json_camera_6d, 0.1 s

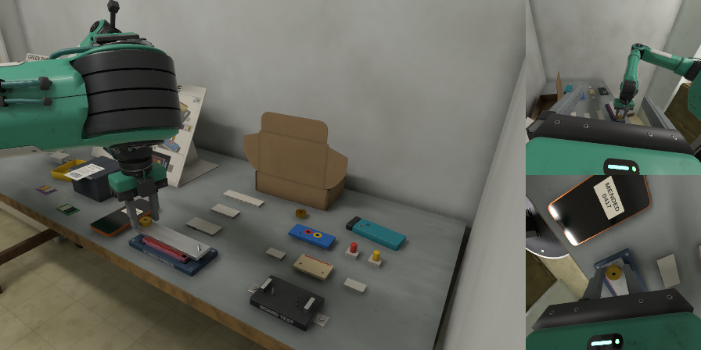R -267 99 841, 0 90 44, 75 -29 60, 38. L -345 -319 955, 56 44 -70, -83 26 -50, 110. Camera 517, 1 -90 -44
{"right": {"position": [-0.267, 0.099, 0.841], "rotation": [-0.661, -0.329, 0.674, 0.750, -0.286, 0.597], "gripper": 0.038}, "left": {"position": [-0.345, -0.319, 0.955], "rotation": [0.041, -0.861, -0.506, -0.825, 0.256, -0.503], "gripper": 0.110}}

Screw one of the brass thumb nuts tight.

{"right": {"position": [-0.267, 0.099, 0.841], "rotation": [-0.932, -0.163, 0.324, 0.363, -0.404, 0.840], "gripper": 0.038}, "left": {"position": [-0.345, -0.319, 0.955], "rotation": [0.041, -0.861, -0.507, -0.825, 0.257, -0.503], "gripper": 0.110}}
